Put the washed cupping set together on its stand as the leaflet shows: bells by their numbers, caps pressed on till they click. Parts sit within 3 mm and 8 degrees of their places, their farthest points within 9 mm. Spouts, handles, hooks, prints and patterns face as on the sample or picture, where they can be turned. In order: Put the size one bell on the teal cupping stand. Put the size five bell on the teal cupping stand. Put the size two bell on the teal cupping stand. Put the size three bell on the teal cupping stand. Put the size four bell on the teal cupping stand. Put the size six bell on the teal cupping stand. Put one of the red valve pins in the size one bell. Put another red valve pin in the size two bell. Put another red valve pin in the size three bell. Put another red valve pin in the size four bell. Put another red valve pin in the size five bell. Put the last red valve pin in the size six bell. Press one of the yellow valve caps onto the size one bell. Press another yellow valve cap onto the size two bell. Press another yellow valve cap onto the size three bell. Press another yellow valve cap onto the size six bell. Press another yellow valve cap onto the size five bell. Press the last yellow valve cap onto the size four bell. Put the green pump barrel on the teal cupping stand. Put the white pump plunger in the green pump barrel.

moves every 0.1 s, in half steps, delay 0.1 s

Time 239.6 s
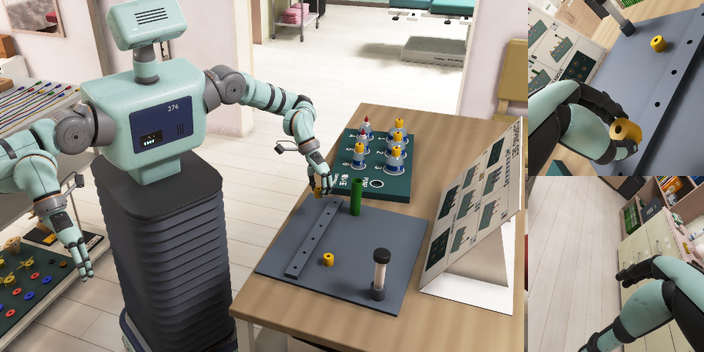C532 R400672449500600500559500419081t513490603i518589604m503590605e317647489 L535704558500600499432501573021t512479604i520446606m505445605e525680645

L550484598502466498500e460472577
L550482600502466498500e453482572
L548482601500466500500
L548482601500466500500
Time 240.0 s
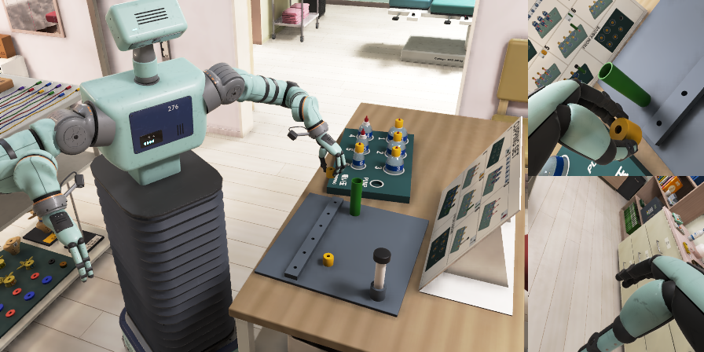C532 R400672449500600500559500419081t513490603i518589604m503590605e317647489 L546700579501600499416501554021t512479604i520446606m505445605e517675663

L548484601502466498500
L548484601502466498500
L546482601502466500500e457498531
L546482601502466500500e462502524
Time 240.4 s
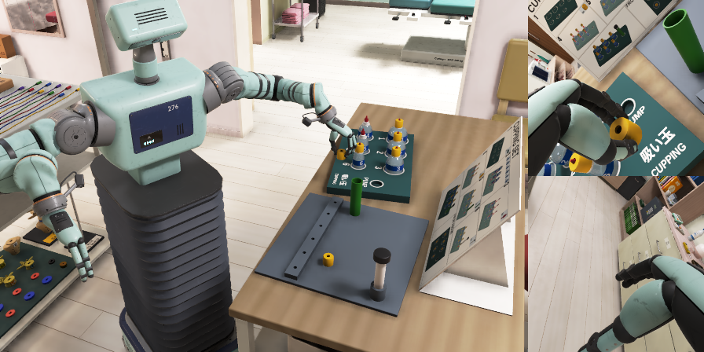C532 R400672449500600500559500419081t513490603i518589604m503590605e317647489 L557697600501600499405501531021t512479604i520446606m505445605e505673673

L547484603502466498500
L547484603500466498500
L545482601500466500500
L542484600502468500500
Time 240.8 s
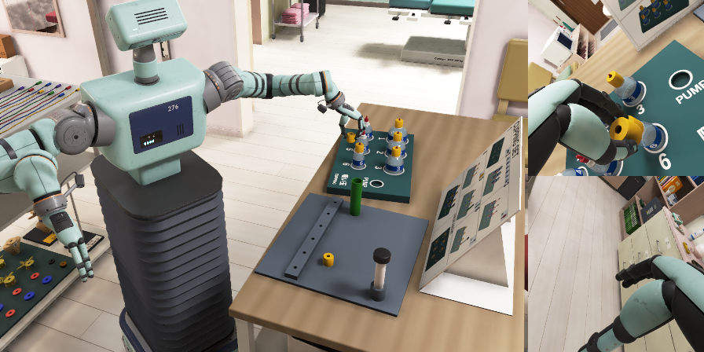C532 R400672449500600500559500419081t513490603i518589604m503590605e317647489 L567694621501600499400501507021t512479604i520446606m505445605e498673678

L539488592502472498500
L534492581502478498500
L530496568502484500500
L523500555500490500500e495512497
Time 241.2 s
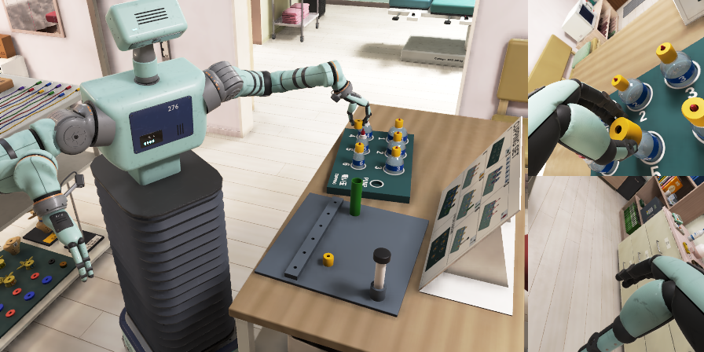C532 R400672449500600500559500419081t513490603i518589604m503590605e317647489 L575692640502600499401502489021t512479604i520446606m505445605e495671680

L514504540500494498500e495514495
L509508525
L502506512502498500500
L499500504
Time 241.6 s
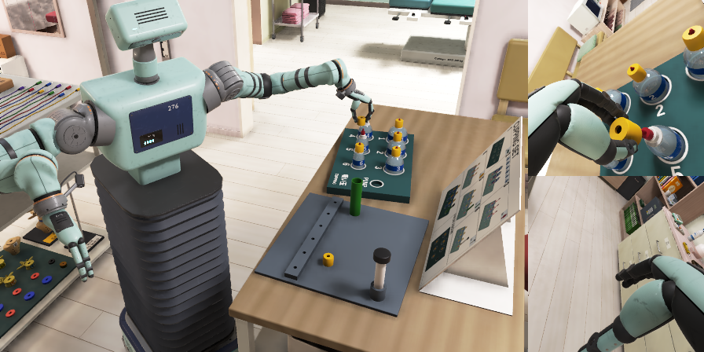C532 R400672449500600500559500419081t513490603i518589604m503590605e317647489 L579693647502600499401502485021t512479604i520446606m505445605e494673680

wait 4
L498496500
hold
L498496500
hold
hold
L507506495500500498500
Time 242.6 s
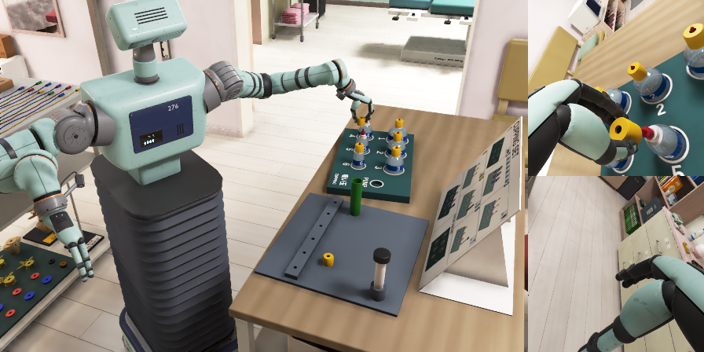C532 R400672449500600500559500419081t513490603i518589604m503590605e317647489 L579693647502600500401502485021t512479604i520446606m505445605e494673680

L512514489
L509520492498500498500
L504522497497500496500
L498520500
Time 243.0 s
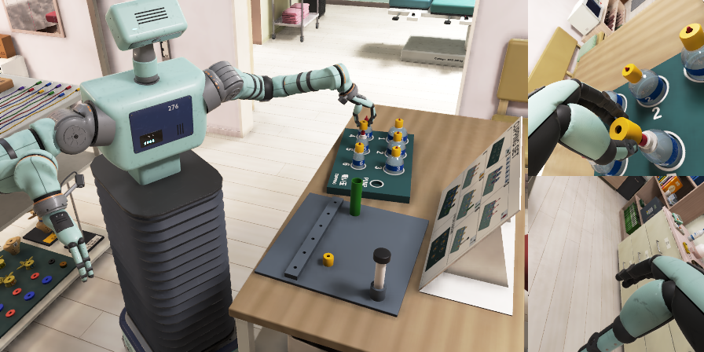C532 R400672449500600500559500419081t513490603i518589604m503590605e317647489 L581697645503600499401503485021t512479604i520446606m505445605e495675678

L496516501
L498514502
L500514502
L498516500
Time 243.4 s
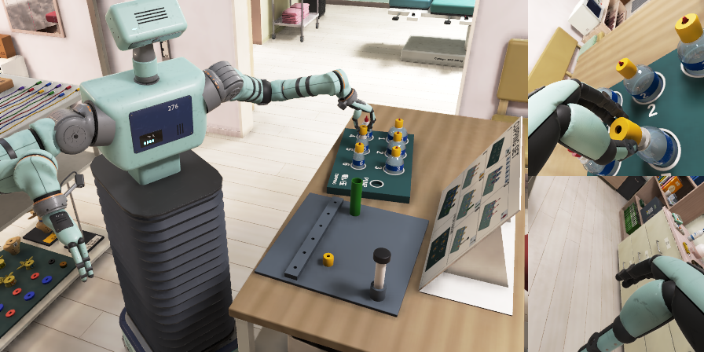C532 R400672449500600500559500419081t513490603i518589604m503590605e317647489 L581702645504600499401504485021t512479604i520446606m505445605e493678677

L498514500
L498506500
hold
hold
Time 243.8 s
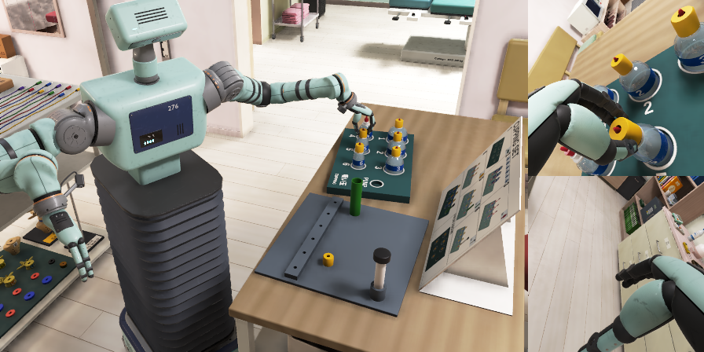C532 R400672449500600500559500419081t513490603i518589604m503590605e317647489 L581704645504600499401504485021t512479604i520446606m505445605e493680677

hold
Lt502479494i499513496m500509497
L498500502t503472489i498516494m500512495
L498504502
L498508502t503471489i497517494m499513495
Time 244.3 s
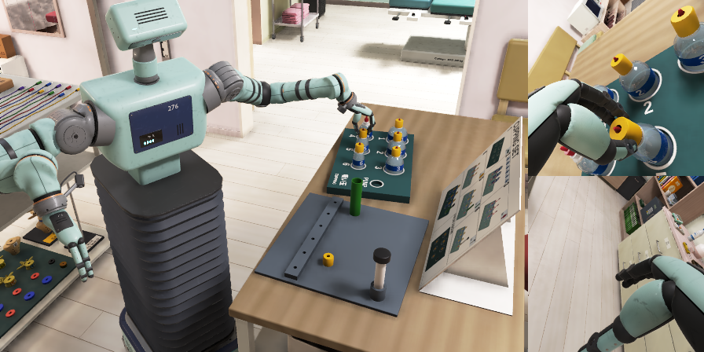C532 R400672449500600500559500419081t513490603i518589604m503590605e317647489 L581704645504600499401504485020t512478604i521446605m505446605e492680677

L498512500
L500516500
L500516502
L500518502t506472489m500514494
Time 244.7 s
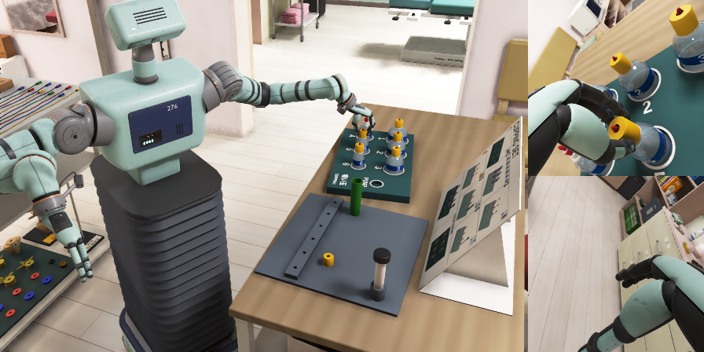C532 R399672449500600500559500419081t513490603i518589604m503590605e317647489 L581705645505600499401504485018t510477604i523447605m505445605e492680677

L500520502
L500520502
L500520502
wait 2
L500512502t504476491i495513495m499512495
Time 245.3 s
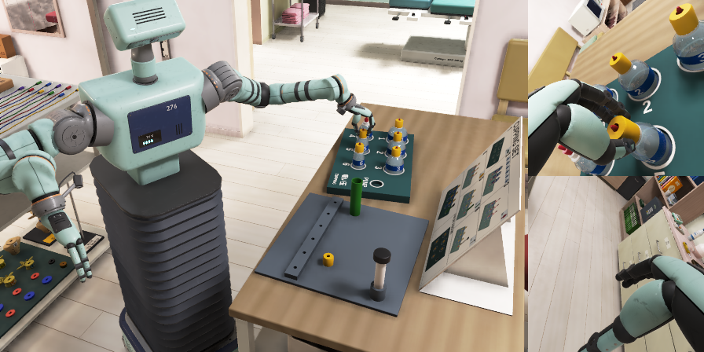C532 R399672449500600500559500419081t513490603i518589604m503590605e317647489 L581705645505600499401505485018t511477604i523447605m505445605e492681676

L500504502t504479493i495512496m499511496
L500498502t504482495i496511497m500510497
L501492504t504483495m501509497
L500488502t503484496
